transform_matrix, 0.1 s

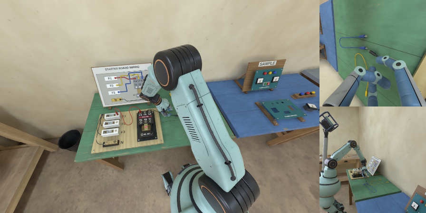R 424 -42 73, -20 -59 -78, 49 64 -60, 26, tips 0 28 103, 15 9 147, -15 8 146. Base. Head -20 53. Camera 42 185 718, 56 -20 -80, -34 -94 0
matrix: -0.851 0.487 -0.196 0.424 0.499 0.636 -0.589 -0.042 -0.162 -0.599 -0.784 0.073; gripper: 0.026; thumb: 0.000 0.028 0.103; index: 0.015 0.009 0.147; middle: -0.015 0.008 0.146
base: 0.000 0.000 0.000
head: -0.345 0.927

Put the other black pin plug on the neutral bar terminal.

matrix: -0.908 0.355 -0.224 0.426 0.415 0.678 -0.607 -0.049 -0.064 -0.644 -0.763 0.057; thumb: 0.000 0.028 0.102; middle: -0.016 0.009 0.146
